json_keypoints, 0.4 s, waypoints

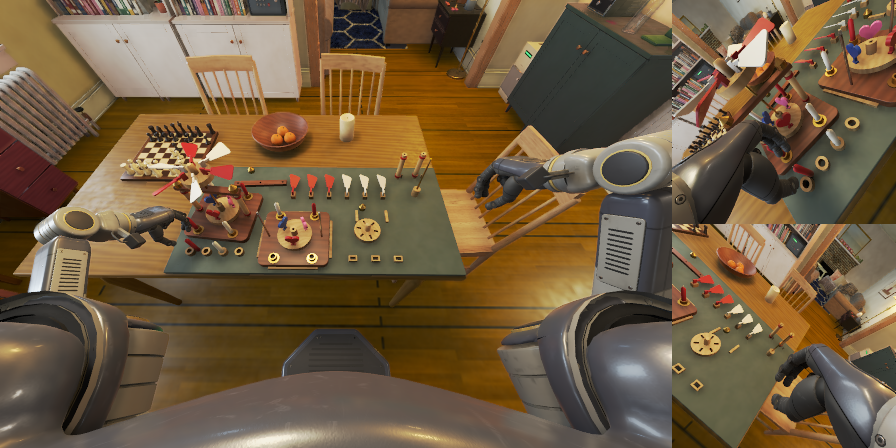R 414 -337 318, 0 0 -100, 98 17 0, 17, tips 15 31 125, 24 63 125, 6 63 125, -10 40 66, -21 39 60. L 425 466 131, -1 0 -100, -94 35 1, 38, tips 15 -21 125, 24 -73 125, 6 -74 125, -10 -40 66, -21 -40 59. Base. Head 0 58. Camera 101 0 713, 53 0 -85, 0 -100 0
{"right": {"points": [413.8, -337.8, 437.8, 395.7, -340.5, 317.7, 432.1, -334.1, 317.8], "thumb": [15.3, 30.8, 124.5], "index": [23.8, 62.5, 125.1], "middle": [6.3, 63.2, 125.1], "ring": [-9.6, 39.9, 65.7], "little": [-21.0, 38.9, 59.5]}, "left": {"points": [426.0, 466.4, 251.0, 398.0, 476.4, 131.2, 452.0, 456.4, 130.7], "thumb": [14.6, -20.9, 124.6], "index": [23.6, -73.5, 125.2], "middle": [6.1, -73.6, 125.1], "ring": [-9.8, -40.1, 66.1], "little": [-21.1, -39.5, 59.2]}, "base": [0.0, 0.0, 0.000], "head": [-0.001, 1.012]}

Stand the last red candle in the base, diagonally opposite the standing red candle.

{"right": {"points": [413.6, -337.8, 437.8, 395.5, -340.4, 317.8, 431.9, -334.1, 317.8], "thumb": [15.3, 30.9, 124.5], "index": [24.5, 62.4, 125.1], "middle": [6.2, 63.1, 125.1], "ring": [-9.6, 40.0, 65.7], "little": [-20.7, 39.2, 59.5]}, "left": {"points": [431.5, 469.0, 236.7, 404.0, 479.3, 116.9, 457.8, 459.4, 116.6], "thumb": [14.8, -20.7, 124.7], "index": [23.5, -72.8, 125.2], "ring": [-9.9, -40.1, 65.8], "little": [-20.8, -39.5, 59.2]}, "base": [0.1, 0.0, 0.000]}
